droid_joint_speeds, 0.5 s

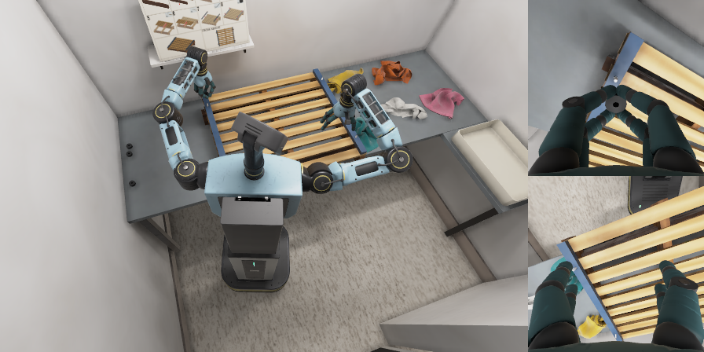R joints 141 81 -112 117 -70 111 128, 362 -350 315, 0 0 -100, 0 100 0, 112, tips 19 -66 131, 19 66 131, -19 66 131, -19 -66 131. L joints 94 31 -79 54 85 -102 159, 606 262 230, 0 0 -100, 71 -70 0, 0, tips 19 7 130, 19 -7 130, -19 -9 130, -19 9 130. Torso joints 679. Base. Camera -395 -27 1245, 47 -1 -88, 2 -100 2

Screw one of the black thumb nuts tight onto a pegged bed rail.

[0.00, 0.00, 0.00, 0.00, 0.00, 0.00, 0.00, 0.00, 0.000, 0.000, 0.000, 0.000, 0.000, 0.000, 0.000, 0.000, 0.000, 0.000, 0.000, 0.000, -0.08, 0.02, -0.01, 0.00, -0.03, 0.08, -0.02, 1.00, 0.000, 0.000, 0.000, 0.000, 0.000, 0.000, 0.000, -0.003, 0.002, 0.000, 0.000, 0.000, 0.000, 0.000, 0.000, 0.000]
